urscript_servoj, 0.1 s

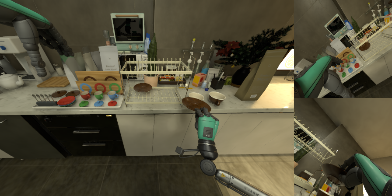R joints 7 57 -42 122 -86 -71 114, 488 -246 139, 97 -19 -14, 14 -3 99, 0, tips 14 36 124, 22 52 125, 2 50 125, -10 43 56, -22 42 51. L joints 143 74 -91 122 90 -89 49, 419 250 397, 17 0 -99, -99 0 -17, 96, tips 15 12 123, 21 -106 124, 4 -106 125, -13 -107 122, -28 -104 102. Torso joints 263. Base. Head 0 30. Camera 138 0 472, 81 0 -58, 0 -100 0
servoj([0.1137, 0.9912, -0.7404, 2.1317, -1.5046, -1.2426, 1.9958]) # right
rq_move(255) # right
set_thumb([0.014, 0.036, 0.124]) # right
set_index([0.022, 0.052, 0.125]) # right
set_middle([0.002, 0.050, 0.125]) # right
set_ring([-0.010, 0.043, 0.056]) # right
set_little([-0.022, 0.042, 0.051]) # right
servoj([2.4979, 1.2837, -1.5953, 2.1377, 1.5638, -1.5563, 0.8524]) # left
rq_move(0) # left
set_thumb([0.015, 0.012, 0.123]) # left
set_index([0.021, -0.106, 0.124]) # left
set_middle([0.004, -0.106, 0.125]) # left
set_ring([-0.013, -0.107, 0.122]) # left
set_little([-0.028, -0.104, 0.102]) # left
set_torso([0.263])
set_base([0.000, 0.000, 0.0000])
set_head([0.0009, 0.5193])

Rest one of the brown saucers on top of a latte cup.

servoj([0.0556, 1.0586, -0.6534, 2.1027, -1.4337, -1.3262, 2.0024]) # right
set_thumb([0.015, 0.056, 0.117]) # right
set_index([0.020, 0.039, 0.119]) # right
set_middle([0.005, 0.037, 0.117]) # right
set_ring([-0.011, 0.042, 0.056]) # right
set_head([0.0018, 0.5205])
